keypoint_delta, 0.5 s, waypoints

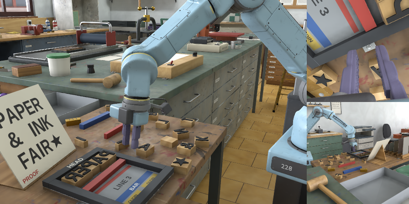R -49 322 676, -8 99 -9, -72 0 69, 22. Base. Camera 388, 0 30 95, 100 0 0

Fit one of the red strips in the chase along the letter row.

R486510496512499501497499480 B500500500
